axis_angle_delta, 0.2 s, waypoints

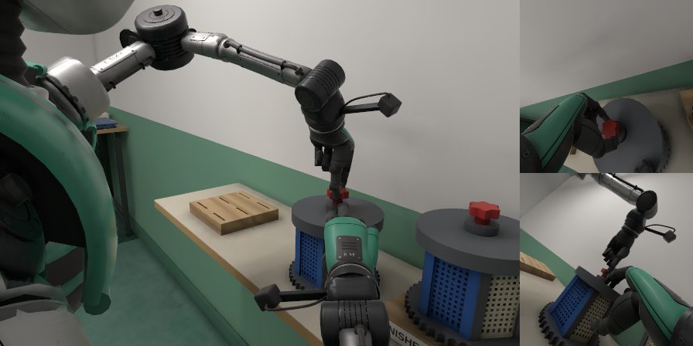R 502 25 119, 48 68 -55, 31 46 83, 70, tips 15 4 125, 24 89 125, 6 90 125, -10 40 66, -21 39 59. L 562 110 187, -1 1 -100, -76 -65 0, 19, tips 18 -21 124, 16 -67 125, 7 -44 64, -10 -41 58, -21 -40 52. Base. Camera 153 -441 413, 39 88 -28, 91 -41 -1

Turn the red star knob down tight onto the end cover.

right position: 0.1 -0.1 -1.0; rotation: -0.76 0.64 -0.13 1.6; gripper: 5.5; thumb: 0.0 0.0 0.0; index: -0.1 -1.4 0.0; middle: 0.0 -0.9 0.0; ring: 0.0 0.0 0.0; little: 0.0 0.0 0.0
left position: 0.1 0.1 -0.5; rotation: -0.01 0.02 -1.00 28.1; gripper: 0.4; thumb: -0.2 -1.8 -0.4; index: 0.2 1.4 -0.4; middle: 0.0 -0.1 -0.1; ring: 0.0 -0.1 -0.1; little: 0.0 0.0 0.0
base: 0.0 0.0 0.0
